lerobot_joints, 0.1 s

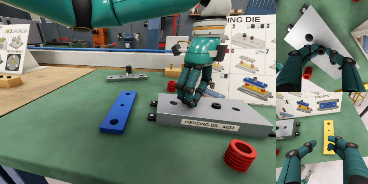R joints 56 71 -41 126 -123 60 -51, 512 -173 977, 60 35 -72, 50 -87 -1, 30, tips 0 -24 146, 12 23 147, -12 23 146. L joints 73 51 -55 102 -100 96 52, 464 158 903, -1 -2 -100, 98 -19 -1, 19, tips 0 18 146, 12 -17 146, -12 -20 147. Torso joints 470. Base. Head 46 26. Camera 172 66 1051, 63 65 -44, 72 -70 0
{"right_j1.pos": 55.7, "right_j2.pos": 71.1, "right_j3.pos": -41.0, "right_j4.pos": 125.6, "right_j5.pos": -123.4, "right_j6.pos": 59.9, "right_j7.pos": -51.1, "right_grip.pos": 24, "right_thumb_x.pos": 0.0, "right_thumb_y.pos": -24.0, "right_thumb_z.pos": 145.9, "right_index_x.pos": 11.5, "right_index_y.pos": 23.3, "right_index_z.pos": 147.1, "right_middle_x.pos": -11.5, "right_middle_y.pos": 22.7, "right_middle_z.pos": 146.3, "left_j1.pos": 73.5, "left_j2.pos": 51.4, "left_j3.pos": -54.9, "left_j4.pos": 102.3, "left_j5.pos": -100.5, "left_j6.pos": 96.4, "left_j7.pos": 52.1, "left_grip.pos": 15, "left_thumb_x.pos": 0.0, "left_thumb_y.pos": 17.6, "left_thumb_z.pos": 145.7, "left_index_x.pos": 11.5, "left_index_y.pos": -17.2, "left_index_z.pos": 146.5, "left_middle_x.pos": -11.5, "left_middle_y.pos": -20.2, "left_middle_z.pos": 146.8, "t1.pos": 469.5, "forward.pos": 0.0, "left.pos": 0.0, "turn_left.pos": 0.0, "pan.pos": 45.9, "tilt.pos": 25.8}

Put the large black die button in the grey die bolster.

{"right_j1.pos": 55.7, "right_j2.pos": 71.1, "right_j3.pos": -41.0, "right_j4.pos": 125.6, "right_j5.pos": -123.4, "right_j6.pos": 59.9, "right_j7.pos": -51.1, "right_grip.pos": 24, "right_thumb_x.pos": 0.0, "right_thumb_y.pos": -23.2, "right_thumb_z.pos": 146.0, "right_index_x.pos": 11.5, "right_index_y.pos": 23.6, "right_index_z.pos": 147.0, "right_middle_x.pos": -11.5, "right_middle_y.pos": 22.8, "right_middle_z.pos": 146.3, "left_j1.pos": 74.0, "left_j2.pos": 51.6, "left_j3.pos": -54.5, "left_j4.pos": 102.4, "left_j5.pos": -99.9, "left_j6.pos": 96.9, "left_j7.pos": 52.2, "left_grip.pos": 21, "left_thumb_x.pos": 0.0, "left_thumb_y.pos": 22.1, "left_thumb_z.pos": 145.7, "left_index_x.pos": 11.5, "left_index_y.pos": -21.7, "left_index_z.pos": 146.4, "left_middle_x.pos": -11.5, "left_middle_y.pos": -24.1, "left_middle_z.pos": 146.7, "t1.pos": 469.5, "forward.pos": 0.1, "left.pos": 0.2, "turn_left.pos": 0.0, "pan.pos": 45.9, "tilt.pos": 25.8}
